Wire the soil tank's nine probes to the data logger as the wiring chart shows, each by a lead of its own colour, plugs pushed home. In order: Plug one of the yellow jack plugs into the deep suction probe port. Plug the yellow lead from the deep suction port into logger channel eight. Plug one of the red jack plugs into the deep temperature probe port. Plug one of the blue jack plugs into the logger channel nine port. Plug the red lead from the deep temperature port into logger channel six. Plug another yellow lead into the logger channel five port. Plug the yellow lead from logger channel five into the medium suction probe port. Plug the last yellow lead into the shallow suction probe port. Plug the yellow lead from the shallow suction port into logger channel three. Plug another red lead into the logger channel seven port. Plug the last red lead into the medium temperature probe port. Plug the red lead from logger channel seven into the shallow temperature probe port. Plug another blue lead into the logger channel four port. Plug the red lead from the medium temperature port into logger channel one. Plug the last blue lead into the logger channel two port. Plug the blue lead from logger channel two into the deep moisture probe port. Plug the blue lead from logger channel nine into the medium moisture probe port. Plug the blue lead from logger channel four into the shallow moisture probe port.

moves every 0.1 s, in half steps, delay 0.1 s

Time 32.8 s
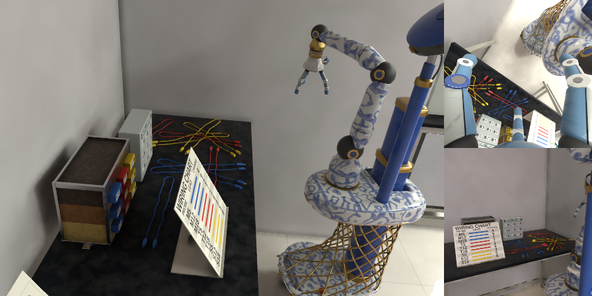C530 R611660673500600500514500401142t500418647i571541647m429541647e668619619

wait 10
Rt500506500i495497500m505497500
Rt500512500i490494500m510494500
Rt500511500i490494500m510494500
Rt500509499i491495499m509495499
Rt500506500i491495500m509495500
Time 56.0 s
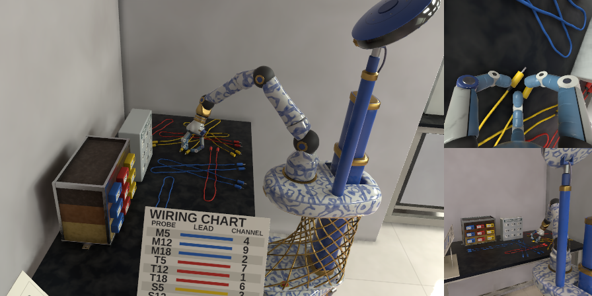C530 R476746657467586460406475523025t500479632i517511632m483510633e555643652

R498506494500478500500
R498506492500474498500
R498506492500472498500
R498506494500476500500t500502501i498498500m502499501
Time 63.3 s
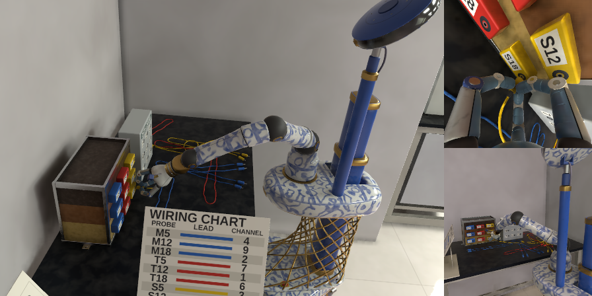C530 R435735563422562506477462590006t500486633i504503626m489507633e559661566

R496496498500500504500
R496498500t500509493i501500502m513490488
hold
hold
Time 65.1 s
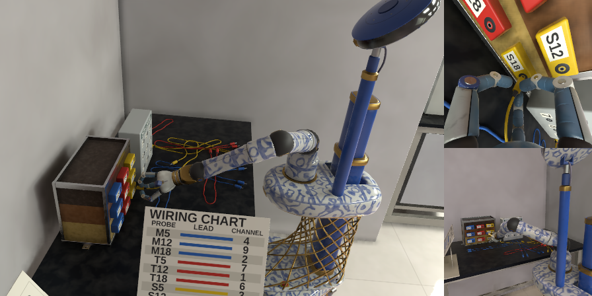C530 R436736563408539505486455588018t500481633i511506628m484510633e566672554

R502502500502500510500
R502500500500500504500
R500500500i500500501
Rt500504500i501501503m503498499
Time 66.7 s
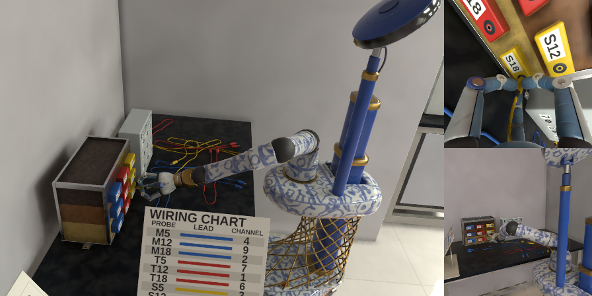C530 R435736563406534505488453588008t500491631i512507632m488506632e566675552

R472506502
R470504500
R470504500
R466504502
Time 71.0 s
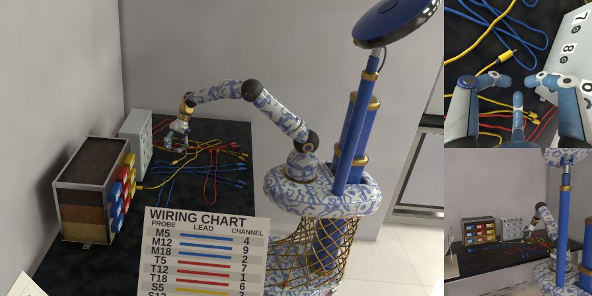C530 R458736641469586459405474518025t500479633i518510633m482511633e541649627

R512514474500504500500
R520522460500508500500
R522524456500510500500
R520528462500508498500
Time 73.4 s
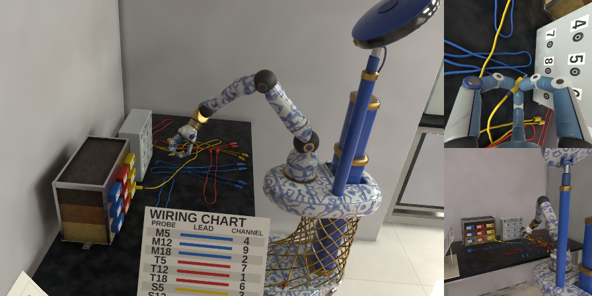C530 R461732627441569458421464550010t500486632i510505630m488508632e553637623

R498482478476540540500m503497498
R496484478480544538500
R492482480492548520500
R490484480502550496500i499499500
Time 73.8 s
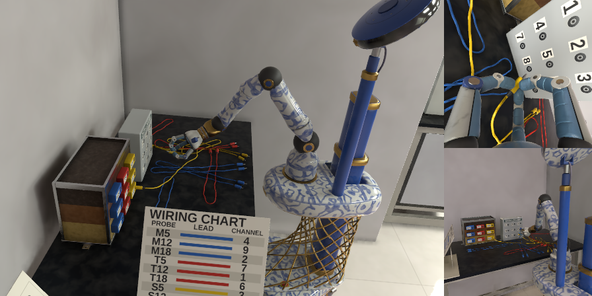C530 R459728623415545473452456576010t500486632i510505630m488508632e558634623

R490488480506546474500t500503498i498499499m504496497
R486496484504536458500
R466512490502526460500t500503499
R446528496502518470500
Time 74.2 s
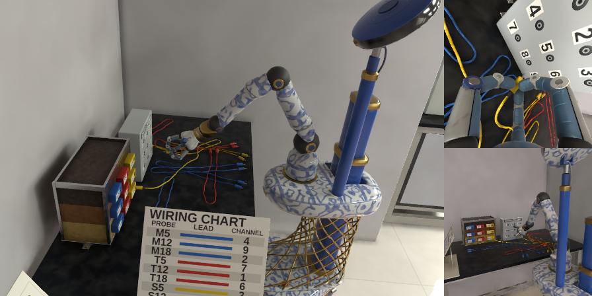C530 R457727621422563498467462586009t500486632i508505630m489508632e564630614

R444536496502510484500
R456530500
R476516500t500503498i500500501
R490504500
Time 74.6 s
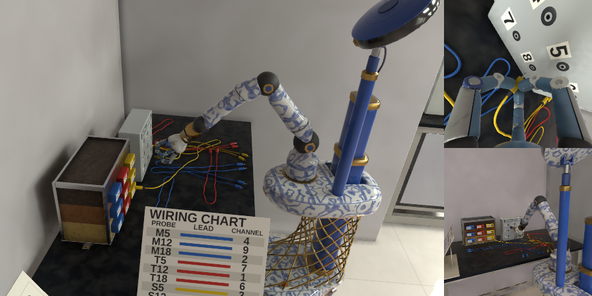C530 R447735620430571503469465588009t500486632i508505629m489508632e555637615

Rt500502499i502501502m502496498
hold
R498500500500502500500
R486502504500506498500
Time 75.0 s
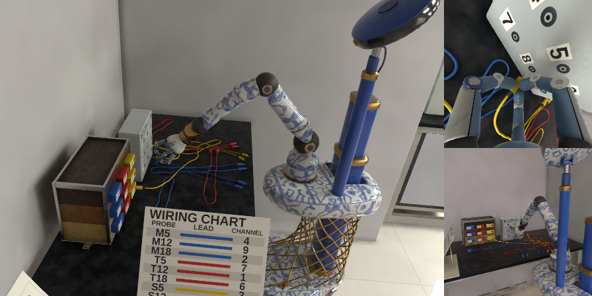C530 R446735620429571503469465588010t500486632i509505631m489508633e554637615

R472504508500508498500
R472506512500508498500i499499500
R480508510500506498500
R486508508
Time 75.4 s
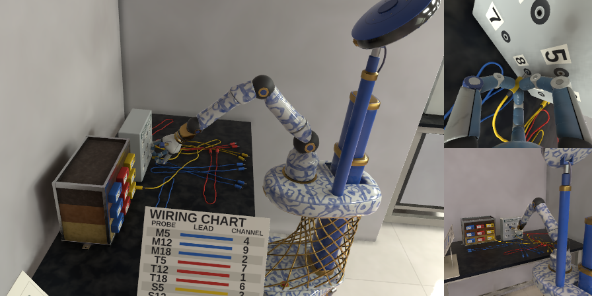C530 R441736622431572507473466590010t500486633i510505631m489508633e550640614

R490508506
hold
R496498500t500503498
R496496498m504496497
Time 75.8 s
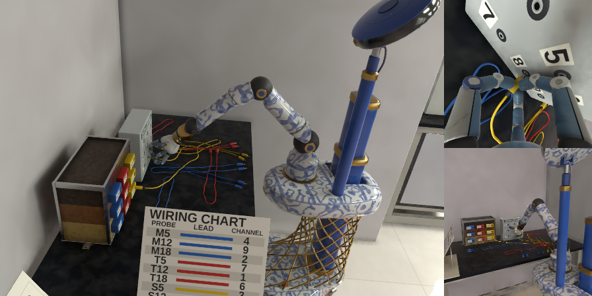C530 R440737623431572507473466590010t500485633i509504630m488507633e548642615

R496498498i501501500m503497497
hold
Ri500501500m503496497
R498498500i498500500m504496497
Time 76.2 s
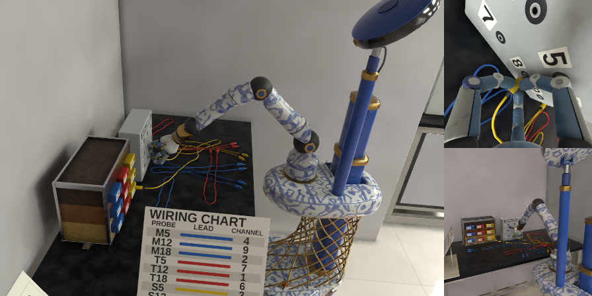C530 R439737623431572507473466590010t500486633i509505630m488508632e548642615

Rt500504498
R498498500500500502500t500505497i498498498m505495496
R496498500500500506500t500508495i494496496m509493493
R496498498500500508500t500510493i492495494m512492490
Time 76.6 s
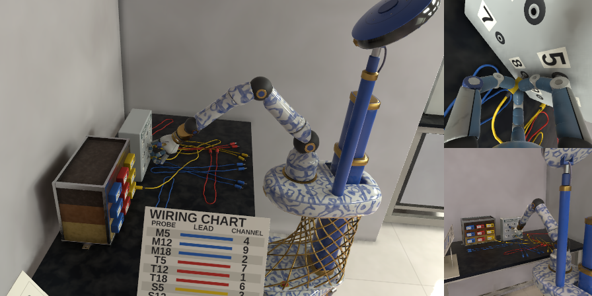C530 R439737623430571507474465590008t500486633i507504629m488507632e548642614

R496498498500500510500i494497496
R496498498500500510500i497498499m512491490
R494498496500500512500i499499501
R494498496500500512500t500510493m511490490
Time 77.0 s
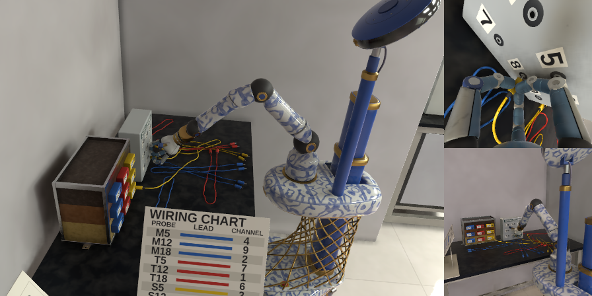C530 R439736623426567507476464590006t500486633i504502626m489508632e549642610

R492496496502500512500
R494496498502500510500
R496496498500500508500i500500502m512489490
hold
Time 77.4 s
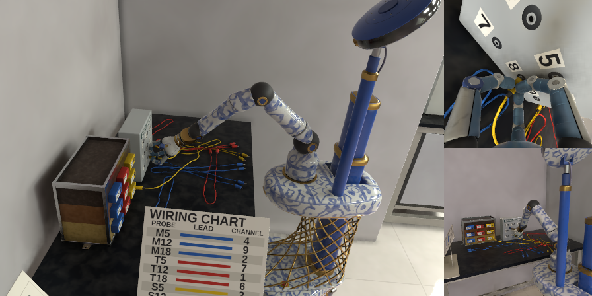C530 R438736623421561508479461590006t500486633i504502627m489508632e549644604

hold
hold
R498498500500500500500t500508494i500500501m509492492
R502498500t500503498m503497497
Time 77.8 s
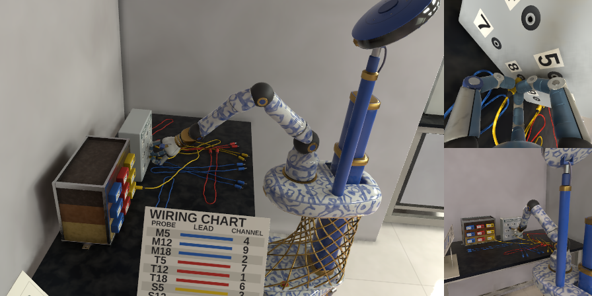C530 R438736623421560508480461590006t500486633i505503628m488508633e549644604

R502502500500498506500t500499500i501500500m499500500
R504504498500498512500t500498500i501501500m499501500
R504506498502498516500t500497500i502501500m498501500e496518462
R502506498502498518500t500497500i503502500m497501500
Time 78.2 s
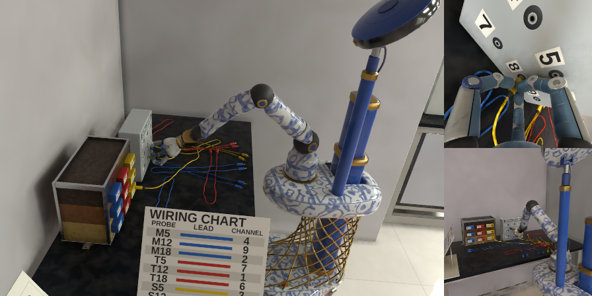C530 R438736623417556508481460589009t500484633i505503628m488509633e549645602

R502506498502496516500t500497500i504502500m496501500
R502506500502498516500m496501500
R502506500502498518500i502501500m498501500e492524470
R502506500502498518500i504502502m500500499
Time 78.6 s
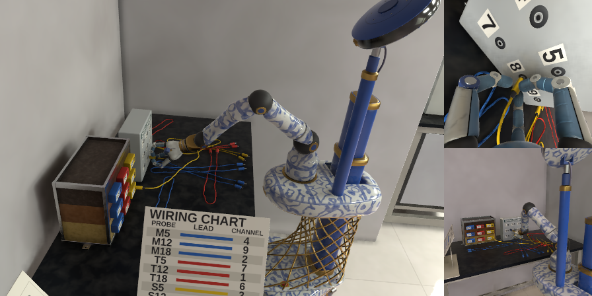C530 R439737623411545507484456588016t500481633i509505628m484510633e547648596

R502506500500498516500i504502502m501499500
R502504500500498514500i503502501
hold
Ri501501501
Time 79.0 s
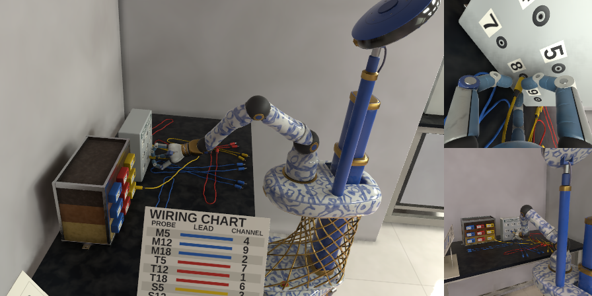C530 R439738623407535506488453588019t500481633i513507630m484510633e545653592

R500500500500500502500i501501502
Rt500504500i501501503m502498500
Rt500506500i498499502m504497500
Ri497498501m504497500
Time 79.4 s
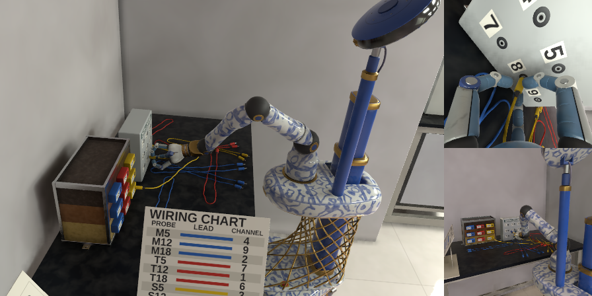C530 R439737623406534506488453588016t500484633i514508632m486508633e545654591

Rt500505500i496498501m505497500
Rt500505500i500501500m500500499
Rt500505500i500500499
Rt500505496i491495494m510495493
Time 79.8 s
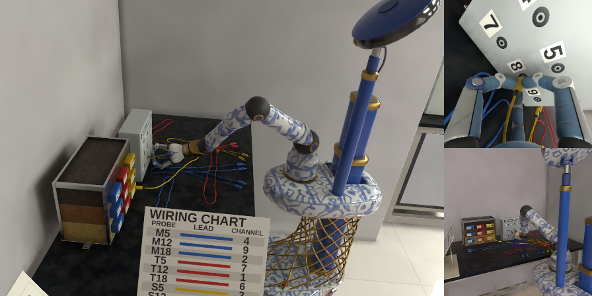C530 R439737623406534506488453588012t500490633i513508633m486508633e545654591

Rt500509491i483490486m518489486
Rt500509491i482489486m518489486
R494502500t500511491i480489484m519490485
R486504500t500512490i478488482m520490484
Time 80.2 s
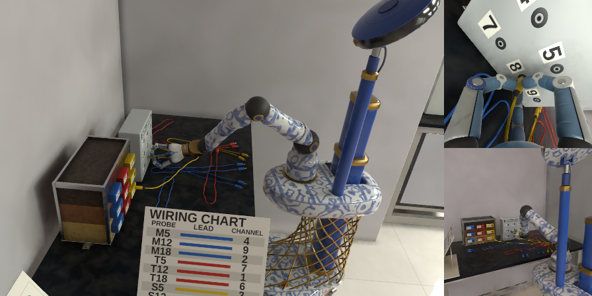C530 R439737623406534506489453588009t500490632i513507632m488506632e545654591

R482504500t500513489i477488480m522489482
R476506500t500513490i477488481
R472506500
R470504500i478488482m522489482
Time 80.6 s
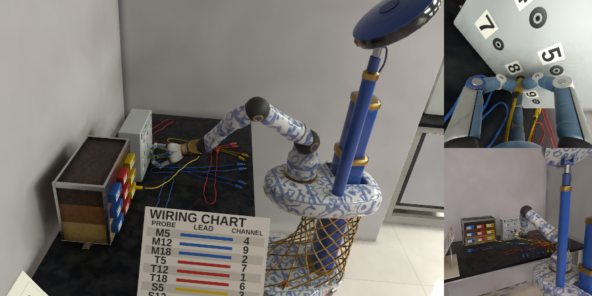C530 R437737623406534506489453588009t500490630i512507631m488505631e544654592

R470504500
R466504500
R468504500i479489486
R474504500t500511493i485492492m519493488
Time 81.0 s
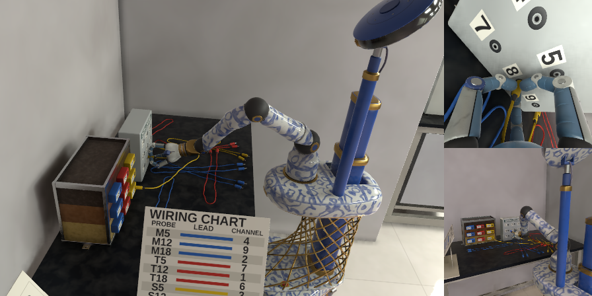C530 R435737623406534506489453588009t500489630i511506627m486504631e543655592

R482506500t500504498i495497498m508497497e496508496
R494506498t500499500i500500501m501500501
R500506498t500499500i501501501m500501500
R504504500t500498500i502501501m499501500
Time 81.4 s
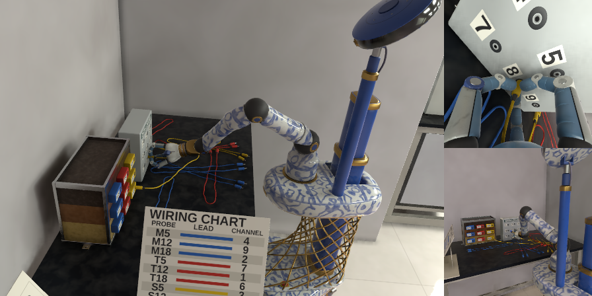C530 R436737623406534506489453588010t500488630i511506628m486504632e543655591

R506504500t500498500i502501500m499501499
Rt500496500i503501500m497502499
Rt500497500i502501499
Rt500497500
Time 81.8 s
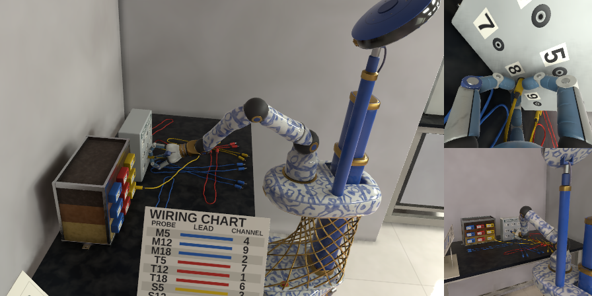C530 R436738623406534506488453588018t500484630i515508628m483506631e544655591

R502498500t500496501i503502502m498503501
R512494500t500492501i506504503m496505501
R526490498t500495502i503503504m498504502
R534488498t500492502i507504503m494505501
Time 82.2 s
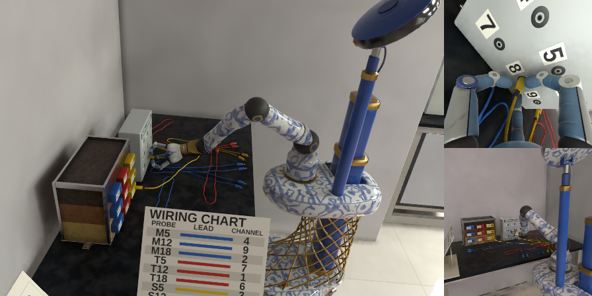C530 R438737623406534506488453588027t500478631i519510630m481510632e544654591

R536488500t500490502i509505503m491506502
R536486500
R538486498i505503501
R536486498
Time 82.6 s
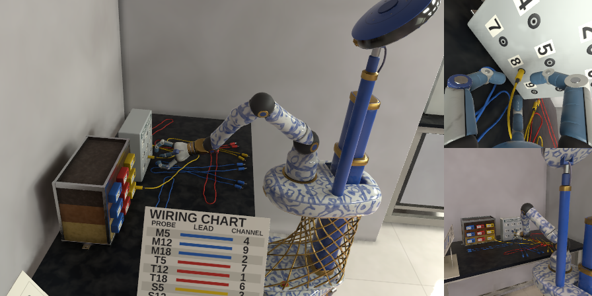C530 R447734622406534506488453587048t500468634i528516634m472516634e550648591

R530488500t500499500e520482494
R518494500
hold
hold
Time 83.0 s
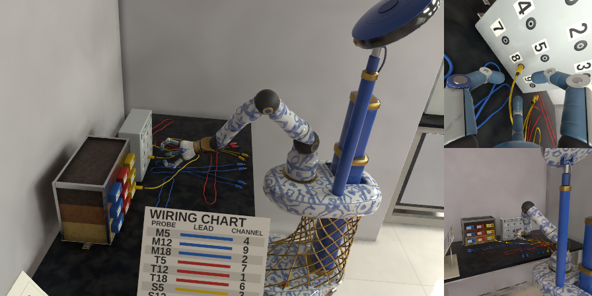C530 R451732622406534506488453587049t500467634i528516634m472516634e553645590

hold
R518500508500506490500t500503499i498499499m502499499
R540498520498512478500t500509499i493496499m507496499
R562496532496516466500t500511499i490494499m510495499
R578498541494522458500i495497499m505497499
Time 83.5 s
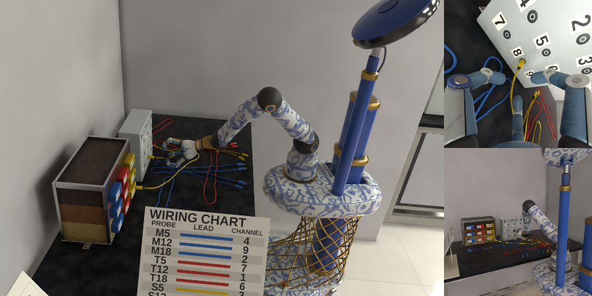C530 R455732624409541509489454588044t500471633i526515633m474515633e556642592

R590498549492526452500t500505500i495497500m505497500
R594498551490528448500t500504498i495497497m505497497
R596498553486530448500t500499500i498499500m502499500
R594498551484534450500t500502498i495497497m506497497
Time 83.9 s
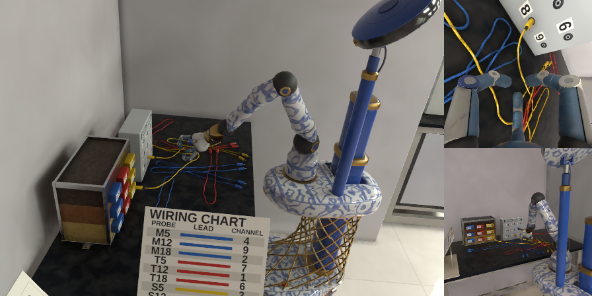C530 R474733633430568520491464593026t500480632i518510632m481510632e571629602

R588500547484542460500t500507496i489494493m512494493
R578502541486548470500t500501500i499500500m501499500e522492508
R564506532490554482500t500497502i504503503m495503503
R552506528496560492500t500495503i507504505
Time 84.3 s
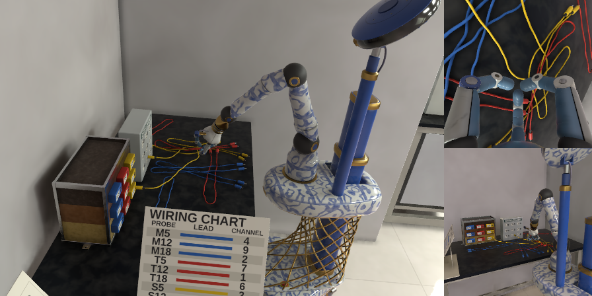C530 R494733642458587525509476597011t500484629i511506628m490506628e579624609

R542506520502562498500
R534508516504560500500
R532508516506562502500
R530506518508560502500
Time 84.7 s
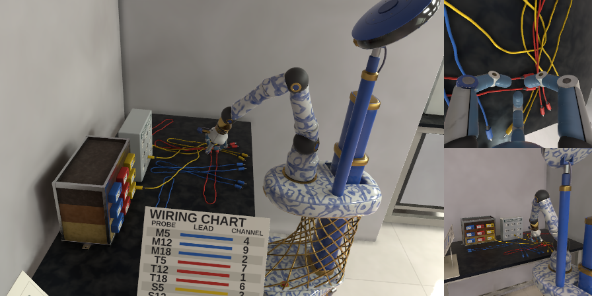C530 R505735648477588540554477581025t500479632i518510633m482510632e577628595

R528504516508554502500
R526506514506548500500
R520504510504538500500
R514504508502528500500
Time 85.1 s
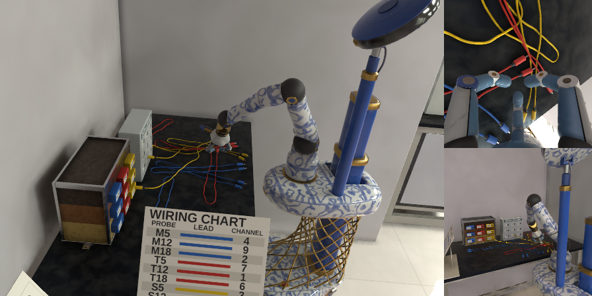C530 R511736651491586550578475557025t500479632i518510633m482510632e574633587

R508502504502514500500
hold
hold
hold
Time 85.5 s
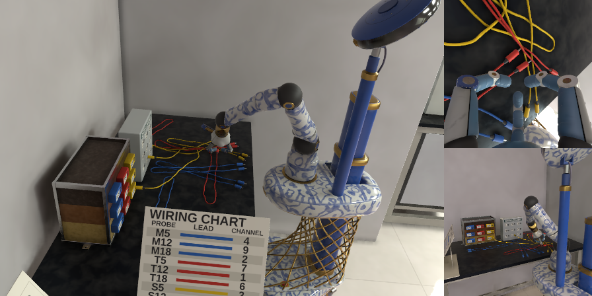C530 R513737652498586551585474546025t500479632i518510633m482510632e572635584

R492504502500510500500t500499500i501501500m499501500
R486508504500522500500
R480514504500530500500i501501500
R478516506500536500500
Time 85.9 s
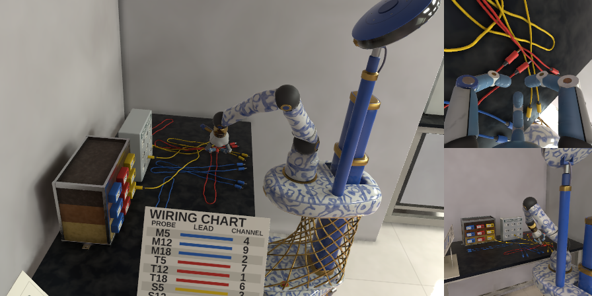C530 R512738652502586551588474540027t500478632i518511633m482511632e568638583

R476516506500538500500
R476518506500538500500
R482522504500530500500
R488526504500520500500
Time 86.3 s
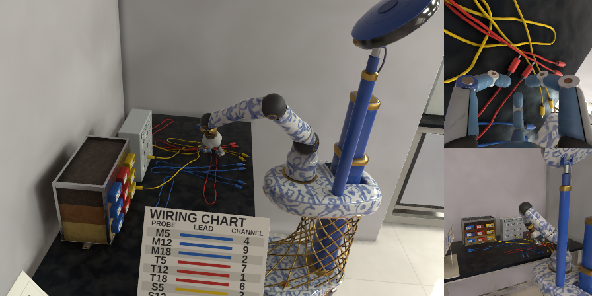C530 R508742654516586549596474514028t500478632i519511633m481511632e557647582

R492524504500506502500
R496520504498494502500
R498512506498482500500
R498506512500472500500
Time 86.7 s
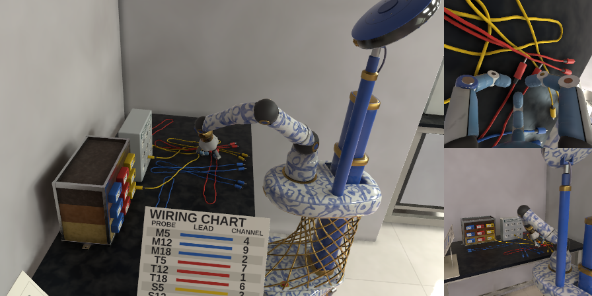C530 R506747654519586548596474507028t500478632i519511633m482511632e552652582

R498504516502466500500m499500501
R498504518500464500500
R496504518500464500500
R498506518502464502500m499500502e516474520
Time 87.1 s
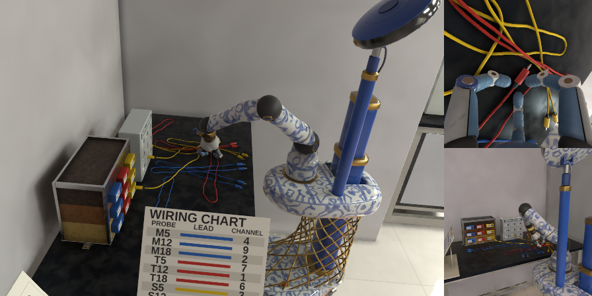C530 R505747657509586550592474529027t500478632i519511633m482511632e555648584

R498506516502468502500t500499501e514478518
R498506514502476500500t500502501i498498500m501499501e508486514
R500508510502486500500t500505501i496497500m504498501e502494506
Rt500505500i496497500m504498500
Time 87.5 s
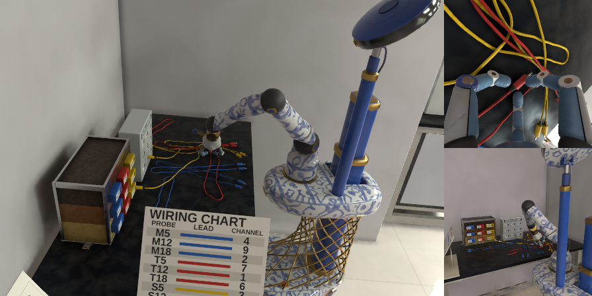C530 R504747659497586551583474549026t500479633i518510633m482511632e558642588

R500510506t500504500i495497500m504498500
Rt500504500i495498500m504497500
R500510504t500504500i499500500
Rt500501500m501498500
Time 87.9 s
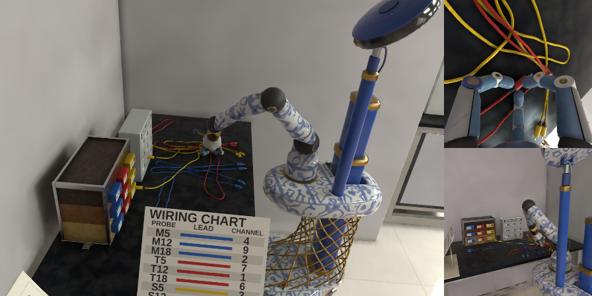C530 R504747660497586551583474550016t500485632i514508633m486509632e558642589

Rt500501499i496498499m502498499
Rt500502498i493496497m503496497
Rm503496498
hold
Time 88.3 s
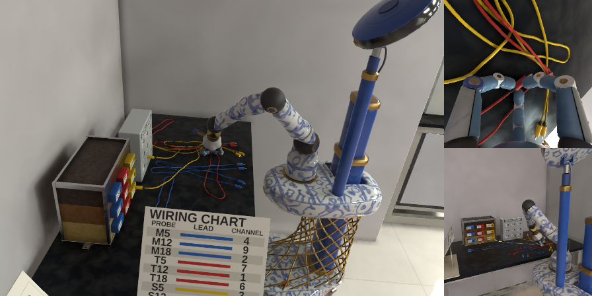C530 R504747660497586551583474550013t500486632i514508632m488509631e558642588

hold
R498504502i496498499
R498502502
Rt500500499i500500501m501498499
